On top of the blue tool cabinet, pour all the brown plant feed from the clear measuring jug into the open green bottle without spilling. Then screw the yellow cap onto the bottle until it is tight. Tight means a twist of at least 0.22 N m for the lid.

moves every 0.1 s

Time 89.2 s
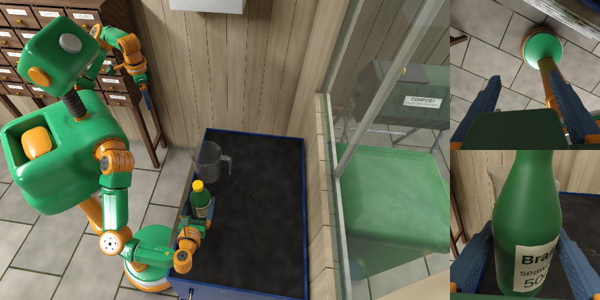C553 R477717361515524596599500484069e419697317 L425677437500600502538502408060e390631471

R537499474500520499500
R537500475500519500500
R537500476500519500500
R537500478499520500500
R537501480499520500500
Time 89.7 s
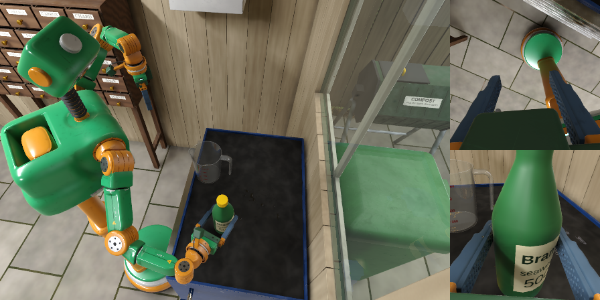C553 R500717346550525583586500448069e423698317 L425677437500600502538502408060e389631471

R537502481500520500500
R537501481500520500500
R537501480500520500500
R536501480500519500500
R536502480500519500500
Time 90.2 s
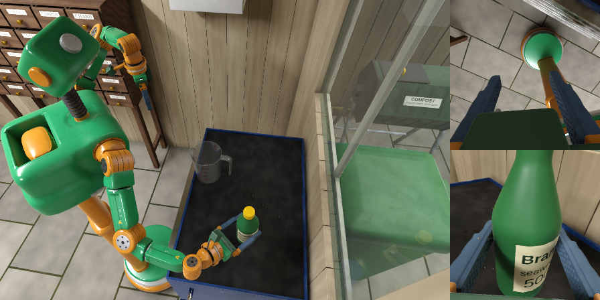C553 R521718336576524561562500422069e428699319 L425677437500600502538502408060e389631471

R536501479500520500500
R534501480500520500500
R532503481500518501500
R526505484500515501500
R517509488500511500500
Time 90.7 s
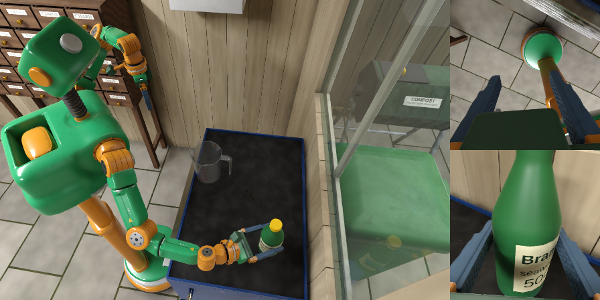C553 R539720327590525535536500407069e436700322 L425677437500600502538502408060e389631471

R509510493499507500500
R503509498
R499506500500501500500
hold
hold
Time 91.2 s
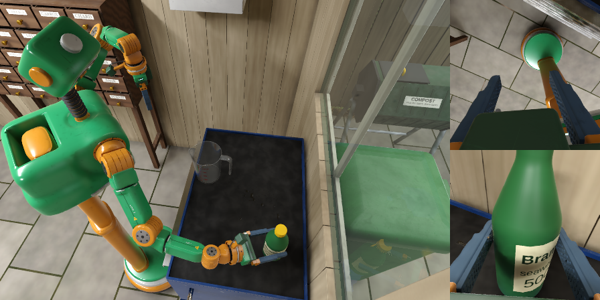C553 R543725325593525527528500404069e439701325 L425677437500600502538502408060e389631471

hold
hold
hold
L498500501
L498500502
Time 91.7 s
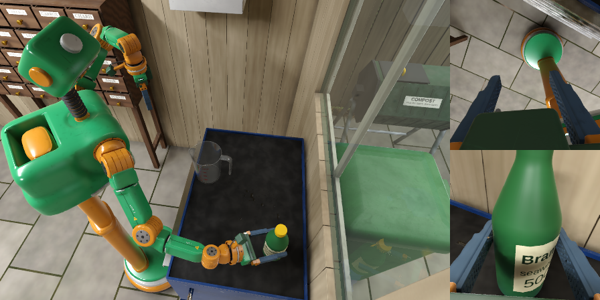C553 R543725325593525527528500404069e439701325 L425677437500600502538502408060e389631471

hold
hold
L498500500
hold
R498501500500501499500
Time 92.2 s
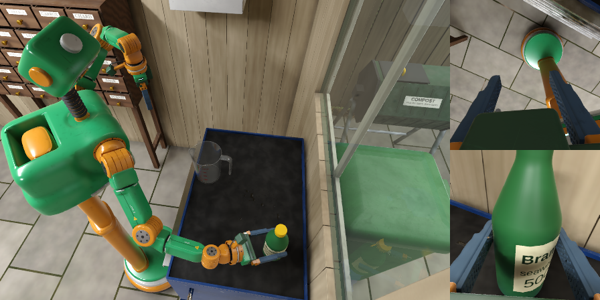C553 R543725325593525527528500404069e439701325 L425677437500600502538502408060e389631471

R498503500500503499500
R498503500
R498502500
R498502500
R498502500
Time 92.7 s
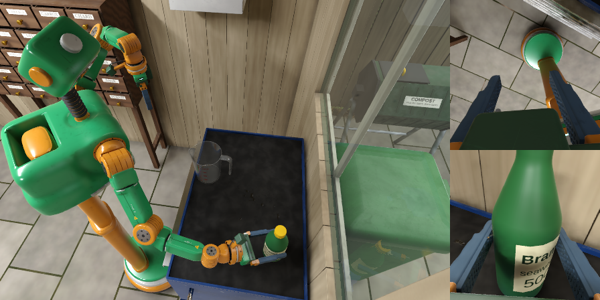C553 R543727324594524525526500403069e439702326 L425677437500600502538502408060e389631471

R498499500
R499498500
hold
hold
R497498501
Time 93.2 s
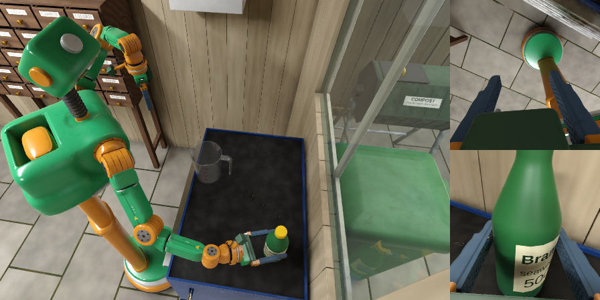C553 R543727324594525525526500403069e439702326 L425677437499600502538502408060e389631471

hold
R497498501500500500510
hold
hold
hold
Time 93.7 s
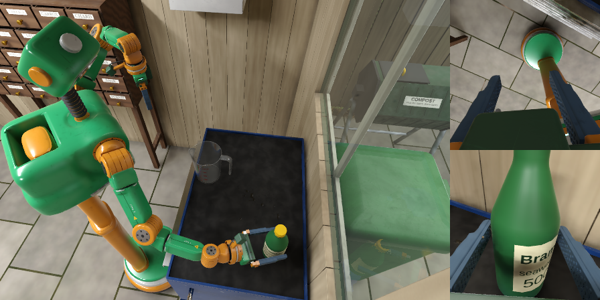C553 R543726324594525525526500403079e439702326 L425677437500600502538502408060e389631471

hold
R495498499
R489497498
R480494496
R471492494
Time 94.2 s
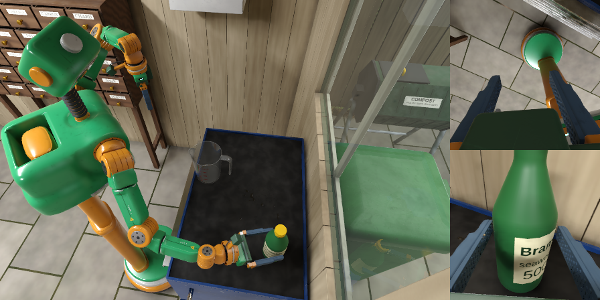C553 R538725323594525525525500403079e434702324 L425677437499600502538502408060e389631471

R466489492
R464485491
R465479492
R467473493
R474474495
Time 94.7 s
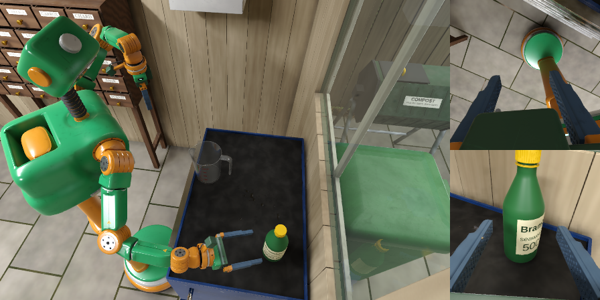C553 R520716318594525524525500403079e415698318 L425677437499600502538502408060e390631471

R482480497
R490488499
hold
hold
hold
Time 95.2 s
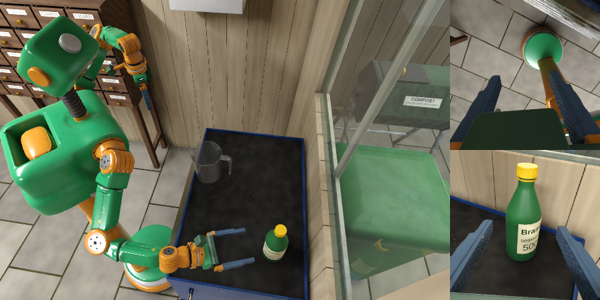C553 R516710317594525525526500403079e410695316 L425677437500600502538502408060e390631471

hold
hold
hold
hold
R499500500499500500500
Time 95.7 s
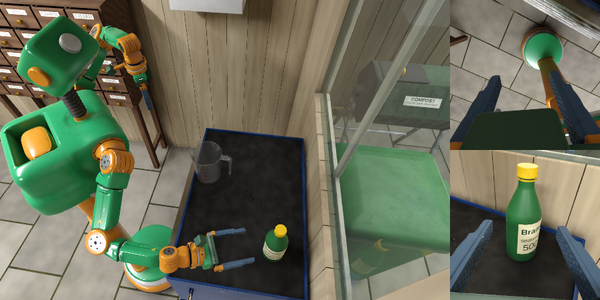C553 R516710317594524525526500403079e410695316 L425677437500600502538502408060e389631471

hold
hold
hold
hold
hold
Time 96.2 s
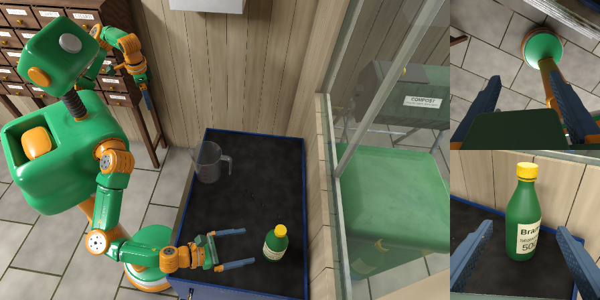C553 R516711317594525525526499403079e410695316 L425677437500600502538502408060e389631471

hold
hold
hold
hold
hold
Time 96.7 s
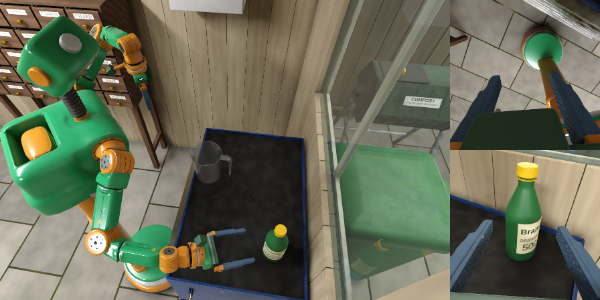C553 R516711317594525525526499403079e410695316 L425677437500600502538502408060e389631471

done
